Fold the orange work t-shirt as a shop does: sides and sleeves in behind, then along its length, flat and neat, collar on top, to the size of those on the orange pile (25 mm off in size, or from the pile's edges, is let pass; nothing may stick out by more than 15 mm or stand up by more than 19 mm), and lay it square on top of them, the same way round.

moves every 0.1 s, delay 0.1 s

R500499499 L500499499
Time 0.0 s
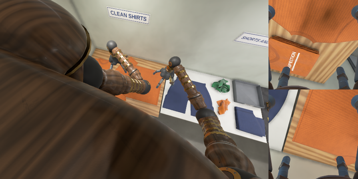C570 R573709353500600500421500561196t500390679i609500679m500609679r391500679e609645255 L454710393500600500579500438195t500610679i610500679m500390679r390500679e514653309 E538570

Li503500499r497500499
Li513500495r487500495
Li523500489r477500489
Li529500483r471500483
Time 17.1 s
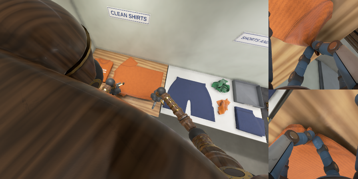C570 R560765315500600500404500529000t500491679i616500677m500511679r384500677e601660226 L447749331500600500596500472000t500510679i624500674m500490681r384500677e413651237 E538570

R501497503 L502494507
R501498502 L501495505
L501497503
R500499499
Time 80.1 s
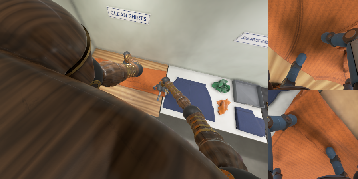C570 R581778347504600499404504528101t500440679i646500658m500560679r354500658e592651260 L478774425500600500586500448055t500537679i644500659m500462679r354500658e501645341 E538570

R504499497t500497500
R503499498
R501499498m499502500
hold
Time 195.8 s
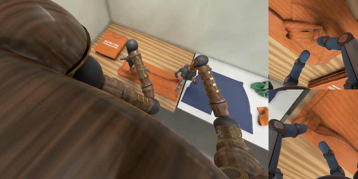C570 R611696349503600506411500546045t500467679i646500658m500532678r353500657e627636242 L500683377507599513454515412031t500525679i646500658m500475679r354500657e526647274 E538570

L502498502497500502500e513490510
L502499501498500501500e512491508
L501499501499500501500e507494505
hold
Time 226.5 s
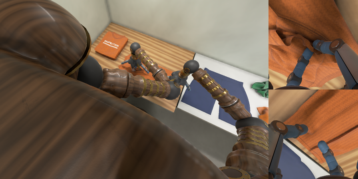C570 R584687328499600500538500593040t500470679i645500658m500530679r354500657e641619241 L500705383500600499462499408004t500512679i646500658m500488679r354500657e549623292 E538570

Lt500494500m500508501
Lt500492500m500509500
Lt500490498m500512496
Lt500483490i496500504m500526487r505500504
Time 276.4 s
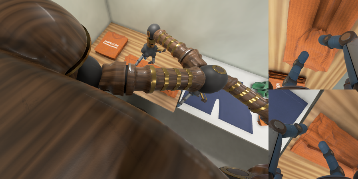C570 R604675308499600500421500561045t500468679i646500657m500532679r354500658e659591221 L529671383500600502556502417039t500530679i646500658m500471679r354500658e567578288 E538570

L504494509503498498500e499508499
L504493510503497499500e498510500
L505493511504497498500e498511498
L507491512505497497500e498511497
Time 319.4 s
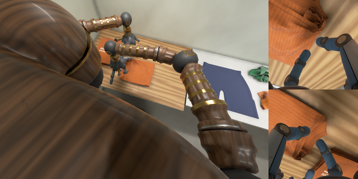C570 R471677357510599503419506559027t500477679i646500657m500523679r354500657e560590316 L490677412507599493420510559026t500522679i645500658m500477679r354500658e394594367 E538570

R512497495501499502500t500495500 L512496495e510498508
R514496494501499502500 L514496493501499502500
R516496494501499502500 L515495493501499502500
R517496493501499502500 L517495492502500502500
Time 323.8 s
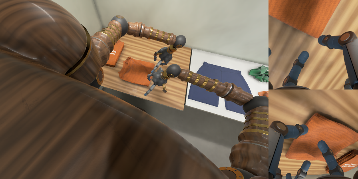C570 R540686336474595519418468548038t500471679i646500657m500529679r354500657e641602263 L557686389472595514419469550037t500528679i645500658m500471679r354500658e475597387 E538570

hold
hold
hold
hold
L499499499
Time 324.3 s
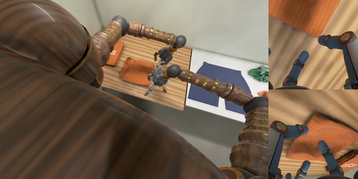C570 R540686336474595519418468548038t500471679i646500657m500529679r354500657e641602262 L558686389473595514419469550037t500528679i645500658m500471679r354500658e475597387 E538570

L498499499
hold
hold
hold
R500502499500500501500 L500502499
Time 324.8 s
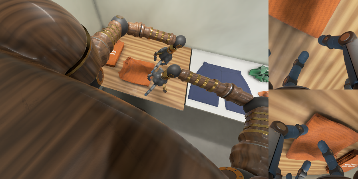C570 R540686336474595519418468548038t500471679i646500657m500529679r354500657e641602262 L557686389473595514419469550037t500528679i645500658m500471679r354500658e475597387 E538570

R500505499 L499505499e505500499
R500508499501500501500 L499507499
R500510499501500502500 L499508499
R499511499501500502500 L499511499
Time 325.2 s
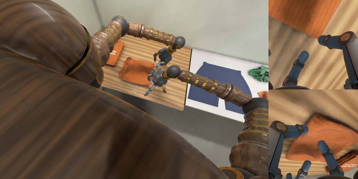C570 R540689336473594519419467548038t500471679i646500657m500529679r354500657e641604261 L557688390473595514419469550037t500528679i645500658m500471679r354500658e475598387 E538570

R499512498502500502500 L499513499
R499514498502500502500 L499515499501500501500
R499515499502500502500 L499515499
R500515499501500502500 L499515499
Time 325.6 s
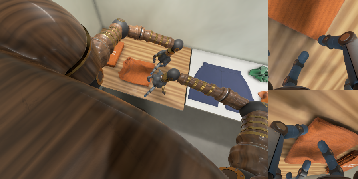C570 R540694336470593521420463547038t500471679i646500657m500529679r354500657e641608257 L557695390472595514419469550037t500528679i645500658m500471679r354500658e476601385 E538570

R500515499501500502500 L499514499
R499514499502500502500 L499514499
R499513499502500502500 L499514499
R500511498501500502500 L498512499e505504498
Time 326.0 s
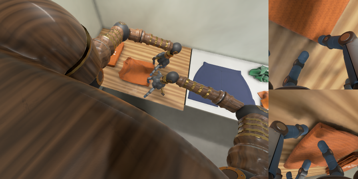C570 R539701336467592523421460546038t500471679i646500657m500529679r354500657e640613254 L556701390471595514419468550037t500528679i645500658m500471679r354500658e477604384 E538570

R499510499501500502500 L499510499
R499508499 L500507499
R500506499501500501500e500501499 L499505499
R500503499 L499503499
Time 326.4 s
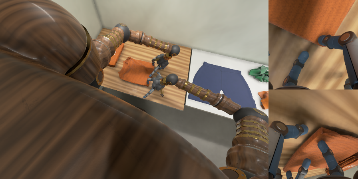C570 R539706336464590524422457546038t500471679i646500657m500529679r354500657e639616252 L556706390472595514419468550037t500528679i645500658m500471679r354500658e477606383 E538570

hold
hold
L499499499
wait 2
R498500499t500498501 L499499500
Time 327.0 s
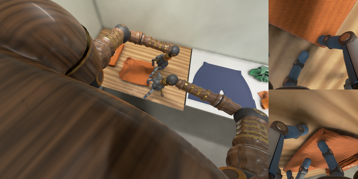C570 R539707336464590524422457545037t500472679i646500657m500529679r354500657e639616252 L556707390472595515419468550037t500528679i645500658m500471679r354500658e477606383 E538570

R497500500 L497499500
R496500500 L496499500
R495500501 L496499500
R494500501 L495499501
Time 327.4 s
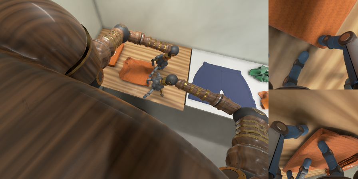C570 R538706336464590524422457545038t500472679i646500657m500529679r354500657e639616252 L555707390472595514419468550037t500528679i645500658m500471679r354500658e476606383 E538570

R494500501500500499500 L494499501
R495500501t500498501 L494499501499500499500
R495500501 L495499501
R494500501500500500500 L495499501
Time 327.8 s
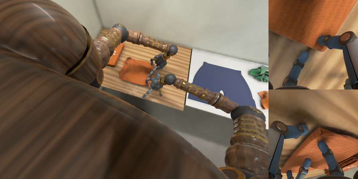C570 R536706337465590524422458545038t500472679i646500657m500529679r354500657e637617254 L553707391472595514419469550037t500528679i645500658m500471679r354500658e474606384 E538570

R494500501t500498501 L496500500
R496500501500500500500 L496500501
R497500500
Rt500498500
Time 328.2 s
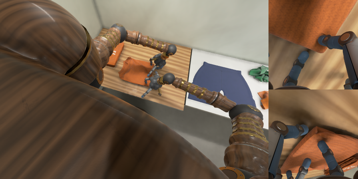C570 R534706338465591524421458545038t500471679i646500657m500529679r354500657e636617256 L551707392472595514419469550037t500528679i645500658m500471679r354500658e472606384 E538570

L499499499
hold
R500500499t500498501
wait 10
Rt500498502
hold
hold
Rt500498501 L500499499
hold
hold
hold
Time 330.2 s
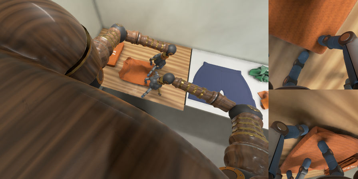C570 R534706338465591524422458546038t500472679i646500657m500529679r354500657e636617256 L551707392472595514419469550037t500528679i645500658m500471679r354500658e471606384 E538570

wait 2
Rt500497500
R499501500500500499500t500505500m500495500 Lt500495500m500505500
R498502500499500498500 L499499500500500499500
R497501500498500497500t500505500m500495500 L499500500t500495500m500505500
R497501500498500496500t500505500m500495500 Lt500495500m500505500
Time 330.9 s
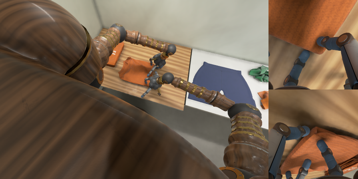C570 R534707338467592523421460546029t500477679i646500657m500525679r354500657e635617258 L551707392473595514419470550029t500524679i645500658m500475679r354500658e471606384 E538570

R497501500498500496500t500505500m500495500 L499500499t500495500m500505500
R497501500498500496500t500505500m500495500 L499500499t500495500m500506500
Rt500505500m500494500 Lt500495500m500506500
R499500499501500501500t500505500m500494500 L500500498502500503500t500495500m500506500
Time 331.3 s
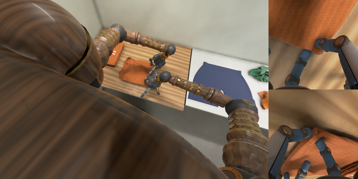C570 R533708338472594519419466547018t500483679i646500657m500520679r354500657e633616263 L551708392473595513419470550018t500518679i645500658m500481680r354500658e470606384 E538570

R500500499503500505500t500505500m500493499 L501500498503500505500t500494500m500507499
R502500498504500507500t500506500m500492499 L503499498504500506500t500494500m500507499
R504500497505500509500t500506500m500492499 L504499497505500508500t500493499m500507499
R504501496506500510500t500507499m500491498 L504500496506500510500t500493499m500507499
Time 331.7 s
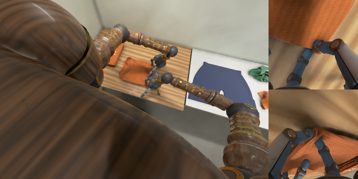C570 R533708338465591524422458546009t500488680i646500657m500516681r354500657e634618258 L551708392466592518421462548007t500513680i645500658m500486680r354500658e476606383 E538570

R505501496507500511500t500508498m500495497 L504500496506500510500t500493499m500508499
R504501497506500510500t500510494i498500502m500482490r502500502e509503477 L503500498505501509500t500492500m500510500e531497492
R502501498504500507500t500519488i494500505m500468480r504500504e506500487 L502500498504501506500t500493496m500512496
Rt500525482i492500506m500457470r508500506 L500500499502500503500t500480488i496500504m500526485r505500504
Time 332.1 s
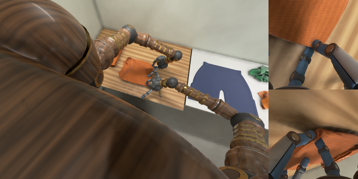C570 R534708338453582531429443541004t500492679i645500658m500516682r355500658e638621246 L552707391454585525428448545001t500511683i645500658m500490683r354500658e488606381 E538570

Ri492500506r508500506 L499501500t500470481i493500506m500539474r508500506
Ri492500506m500459470r508500506 Lt500467479i492500506m500543469r508500506
Ri492500505r508500505 Li492500506r508500506
Ri492500505r508500505 Li492500506m500543469r508500506
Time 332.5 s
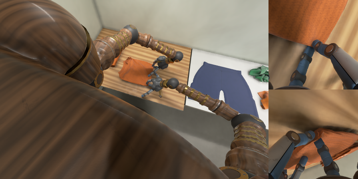C570 R534708338451581532430442541002t500492679i635500666m500514681r365500666e639621245 L552708391452584526429446544000t500510682i638500664m500491683r362500664e491605380 E538570

R500499499i492500505r508500505 Li492500505r508500505
Ri493500504r507500504 L499499500i492500505r508500505
R499497499i493500504r507500504 L499497500500500499500i492500505r508500505
R498495499499500499500i493500504r507500504 L498495500499500499500i492500505r508500505
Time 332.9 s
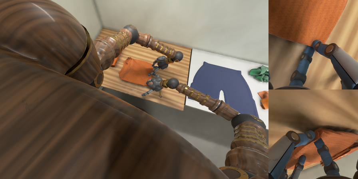C570 R534708338451581532430442541002t500492679i625500672m500514681r374500671e639621245 L552707391453584526429446544000t500510682i628500670m500491683r372500670e491605380 E538570

R498493500498500498500i494500503r506500503 L497493500498500498500i491500505r508500504
R497492500497500497500i494500503r506500503 L497491501498499498500i492500504r509500504
R496490500497500497500i495500503r505500503 L497490501498499498500i494500503
R497489500497500497500 L497489501497500498500i496500502
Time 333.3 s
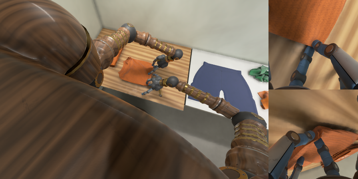C570 R534705338454584529428445543002t500492679i618500675m500514681r382500675e639619247 L551704392455586523427449545000t500510682i618500676m500491683r382500676e487604381 E538570

R497488499497500497500 L496488501497500498500
R496488500497500497500 L496488501497499498500
R497488500497500496500 L497488501497499498500
R497489500497500496500 L497489501497499498500
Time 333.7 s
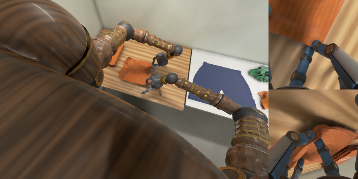C570 R533700338458587525426451545002t500492679i615500677m500514681r384500677e639616252 L550700392457588519425454547000t500510682i616500677m500491683r384500677e483602383 E538570

R497490500497501497500 L497490500497500498500
R497491499497501498500 L497491501498500498500
R498493499498500498500 L498492501499499499500
R499494500 L499494500499499499500
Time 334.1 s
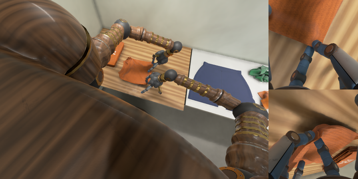C570 R532696338462590522424456548002t500492679i615500677m500514681r384500677e638613258 L549696393460590516423458548000t500510682i616500677m500491683r384500677e478601385 E538570

hold
hold
L499499498
hold
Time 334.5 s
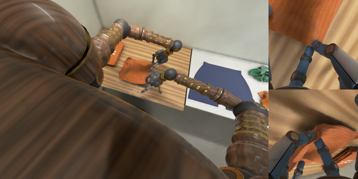C570 R532695338462590521424457548002t500492679i615500677m500514681r384500677e638612259 L549695393460591515423459548000t500509682i616500677m500491683r384500677e477600385 E538570

hold
L500499499
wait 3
R498496499499500499500 L499496499499500499500e501496501
R497493499499500498500 L497493500499500498500
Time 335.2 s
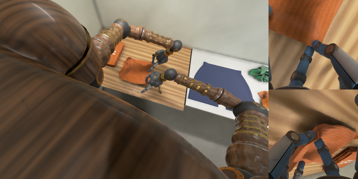C570 R531695338462590521424457548002t500492679i615500677m500514681r384500677e637612259 L549695393461591514423459548000t500509682i616500677m500491683r384500677e477600385 E538570

R496491500499500497500 L496491501499500498500
R495491500499500497500 L495490500499500497500
R495489500499500497500 L495488501499500497500
R495487500499500496500 L495487501498500497500
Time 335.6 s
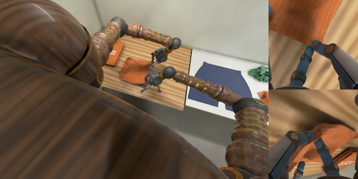C570 R530692339466592520422461549002t500492679i615500677m500514681r384500677e636610263 L547691393464592513421463549000t500509682i616500677m500490683r384500677e473598387 E538570

R494485500498500496500 L494485501498500496500
R493484501498500496500 L493484501498500495500
R492483501498500495500 L493483501498500495500
R492483501498499495500 L493483501498500495500
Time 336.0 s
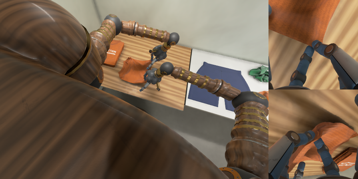C570 R527686339472594517420467550002t500492679i615500677m500514681r384500677e634606270 L545685394470595510419469550000t500509682i616500677m500490683r384500677e465596388 E538570

R493482501497499495500e491483522 L493482502498500495500
R493481500497500495500e490482523 L492481502497499495500e482492502
R492480501498500494500 L492481501497499495500
R492481501498500494500 L492480501498500495500
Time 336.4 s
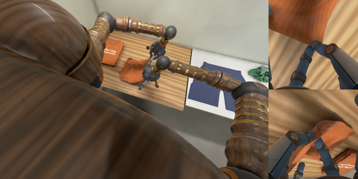C570 R525678340479597513417475551002t500492679i615500677m500513681r384500677e630599279 L542678395478597506417478551000t500509682i616500677m500490683r384500677e456594389 E538570

R492481501497500494500 L492481502498500495500
R492482500497500495500 L493481502497500495500
R492482501498499495500 L493481501497500495500
R493482501498500495500 L493482501498500495500
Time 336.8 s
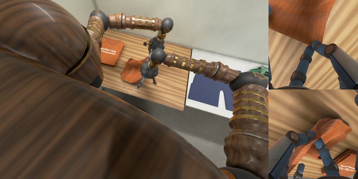C570 R522670341487599510416484551002t500492679i615500677m500513681r384500677e624593288 L539669396486599503415486552000t500509682i616500677m500490683r384500677e446592389 E538570

R493483500498500495500 L493483501498500495500
R494484500498500495500e486484516 L494484501498500496500
R495486500498500495500e488485514 L495485501498500496500
R495486501498500496500e488488512 L495486500498500496500e489496499
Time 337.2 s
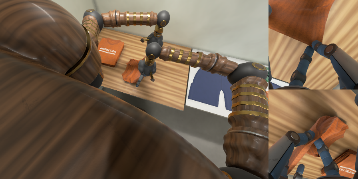C570 R519663342495600507415492552002t500492679i615500677m500513681r384500677e618586295 L537662397493600500415494552000t500509682i616500677m500490683r384500677e439590389 E538570

R495488500498500497500e489491510 L495488500499499497500
R496489499499500497500 L496489501499499497500
R496491499499499497500 L497491500
R497493499 L497493499499500498500
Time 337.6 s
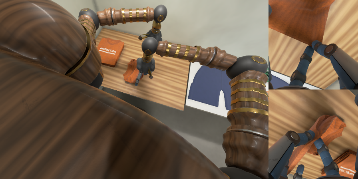C570 R517658342500600504414498551002t500492679i615500677m500513681r384500677e614581300 L535658398498600497414500551000t500509682i616500677m500490683r384500677e433589388 E538570

R499496499500500499500 L498496499
L500498499
hold
hold
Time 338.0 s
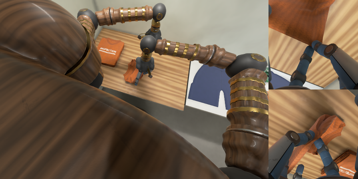C570 R517657343501600504414499551002t500492679i615500677m500513681r384500677e612580301 L534656398499600497414501551000t500509682i616500677m500490683r384500677e431589387 E538570

hold
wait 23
R500498498 L500498499
R500495498e500496500 L500495499e502495501
R500490498e500491500 L500490498e502490501
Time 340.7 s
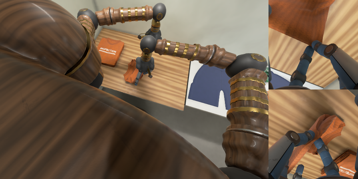C571 R517656342501600504414499551002t500492679i615500677m500513681r384500677e612580301 L534656398499600497414501551000t500509682i616500677m500490683r384500677e431589387 E538570

R500485498e500486500 L500485498e502486500
R500481498e499482500 L500480498e502483500
R500476498e500479500 L500476498e503479501
R500474498e500479500 L500474498e503479501
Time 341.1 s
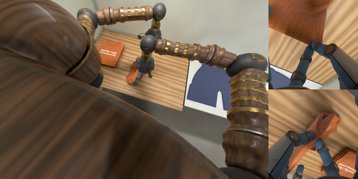C570 R517656342501600504414499551002t500492679i615500677m500513681r384500677e612581301 L534656398499600497414501551000t500509682i616500677m500490683r384500677e431590387 E538570

R500475499e500479500 L501474499e503479501
R500478499e500480500 L501477499e503480501
R500481498e500482500 L500481499e502482500
R500480498e500481500 L500480498e502482500
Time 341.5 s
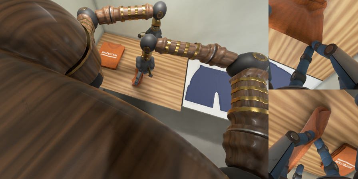C570 R517655343501600504414499551002t500492679i615500677m500513681r384500677e612580301 L534654398499600497414501551000t500509682i616500677m500490683r384500677e431589388 E538570

R500480498e500481500 L500480498e502481500
R500480498e500481500 L500479498e502480500
R500479498e500480500 L500478498e502480500
R500478498e500479500 L500477499e502479501
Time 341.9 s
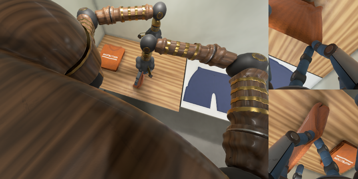C570 R516655342501600504414499551002t500492679i615500677m500513681r384500677e612580301 L534655398499600497414501551000t500509682i616500677m500490683r384500677e431589388 E538570

R500479498e500481500 L500479499e503481501
R500481498e500483500 L500481498e503483500
R500480498e500481500 L500480498e503482500
R501479498e500480500 L500479498e503480500
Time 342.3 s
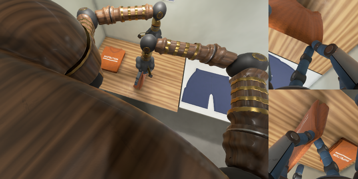C570 R516655342501600504414499551002t500492679i615500677m500513681r384500677e612580301 L534655398499600497414501551000t500509682i616500677m500490683r384500677e431589388 E538570

R500477498e500479500 L500477498e503479501
R500480498e500481500 L501479498e503481501
R500481498e500482500 L501480499e503482501
R500482498e500483500 L500482499e502483500
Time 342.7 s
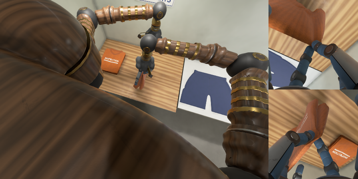C570 R517655342501600504414499551002t500492679i615500677m500513681r384500677e612580301 L534655398499600497414501551000t500509682i616500677m500490683r384500677e431589388 E538570

R500482499e499483500 L500482498e502483500
R500485498e499484500 L500485498e502484500
R500490498e500489499 L500489498e503488500
Re500497499
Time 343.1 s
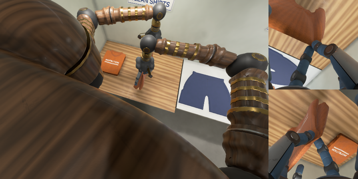C570 R516656342501600504414499551002t500492679i615500677m500513681r384500677e612580301 L534656398499600497414501551000t500509682i616500677m500490683r384500677e431589387 E538570

R501498498
hold
hold
hold
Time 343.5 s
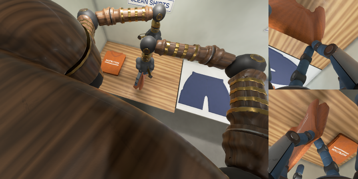C570 R517657342501600504414499551002t500492679i615500677m500513681r384500677e612580301 L534657398499600497414501551000t500509682i616500677m500490683r384500677e431589387 E538570

hold
hold
hold
E492498
E474495
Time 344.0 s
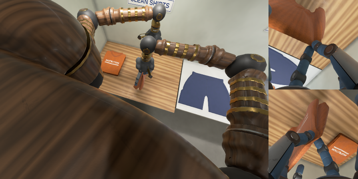C570 R517657342501600504414499551002t500492679i615500677m500513681r384500677e612580301 L534657398499600497414501551000t500509682i616500677m500490683r384500677e431589387 E538570

E449490
E422484
E396478
E373474
